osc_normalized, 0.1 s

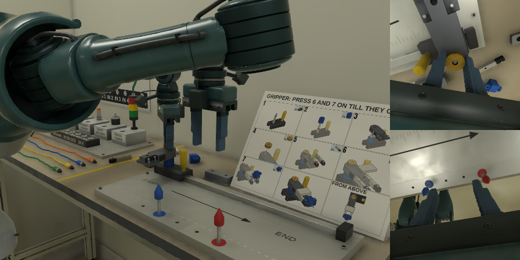R 358 -268 181, -1 0 -100, 3 -100 0, 55. L 491 11 97, 0 0 -100, 51 86 0, 28. Base. Camera -199 -776 388, 69 68 -23, 70 -71 0

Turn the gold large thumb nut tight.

[0.000, 0.000, 0.000, 0.000, 0.000, 0.000, 0.01, 0.000, 0.000, 0.000, 0.002, 0.003, -0.348, 0.99, 0.000, 0.000, 0.000]
